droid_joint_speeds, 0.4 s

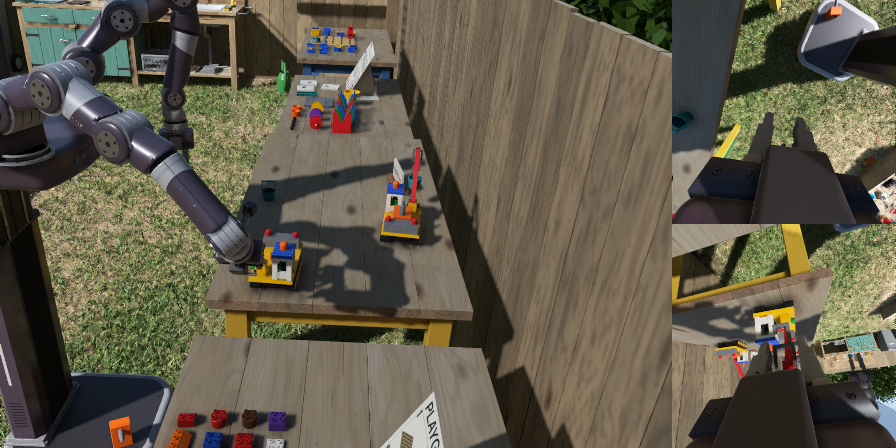R joints 24 69 36 27 -134 -74 -134, 547 -234 975, 5 73 -69, -100 7 -1, 39. L joints 20 43 13 139 0 -15 -98, 269 266 982, -1 0 -100, -98 -22 1, 30. Torso joints 879. Base. Camera 731 -1386 1677, 1 89 -46, 100 1 4

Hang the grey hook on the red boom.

[0.00, -0.01, 0.00, 0.00, 0.00, 0.00, 0.00, 1.00, 0.00, 0.00, 0.00, 0.00, 0.00, 0.00, 0.00, 0.68, 0.000, 0.000, 0.000, 0.000]
